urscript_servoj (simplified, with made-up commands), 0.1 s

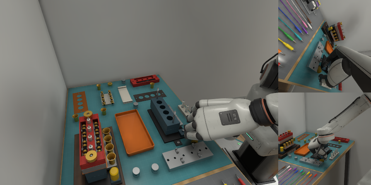R joints -44 1 128 -76 71 52, 462 147 43, -4 -53 -85, 100 -7 -1, 19, tips 21 38 176, 22 95 178, 8 62 105, -14 57 94, -30 56 85. Torso joints 415. Base. Camera 713 451 462, -13 -80 -59, -99 15 1
servoj([-0.7749, 0.0195, 2.2338, -1.3324, 1.2366, 0.9014])
rq_move(219)
set_thumb([0.021, 0.038, 0.176])
set_index([0.022, 0.095, 0.178])
set_middle([0.008, 0.062, 0.105])
set_ring([-0.014, 0.057, 0.094])
set_little([-0.030, 0.056, 0.085])
set_torso([0.415])
set_base([0.000, 0.000, 0.0000])

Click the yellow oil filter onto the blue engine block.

servoj([-0.7726, 0.0205, 2.2349, -1.3357, 1.2320, 0.9082])
rq_move(220)
set_thumb([0.021, 0.039, 0.176])
set_index([0.023, 0.095, 0.178])
set_middle([0.007, 0.062, 0.105])
set_ring([-0.014, 0.058, 0.094])
